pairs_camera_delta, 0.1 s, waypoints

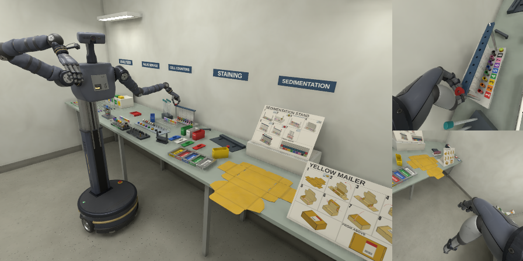R -658 -278 1179, -2 93 36, 82 22 -53, 96, tips 15 -12 123, 21 106 124, 4 106 125, -13 107 122, -28 104 102. L -220 -291 2358, -2 93 36, -99 3 -15, 15, tips 21 -32 124, 23 -62 125, 5 -61 124, -10 -42 56, -22 -42 51. Base. Camera 777, 2 -93 -36

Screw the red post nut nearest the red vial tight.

R: position x=+0 y=+0 z=+0 thumb thumb_x=+0 thumb_y=+0 thumb_z=+0 | L: position x=+1 y=-1 z=+0 rotation rx=+0.1 ry=-0.5 rz=-0.1 grip=+7 thumb thumb_x=+0 thumb_y=+4 thumb_z=+0 index index_x=+0 index_y=-4 index_z=+0 middle middle_x=+0 middle_y=-4 middle_z=+0 ring ring_x=+0 ring_y=+0 ring_z=+1 little little_x=+0 little_y=+0 little_z=+1 | base forward=+0 left=+0 turn_left=+0.0
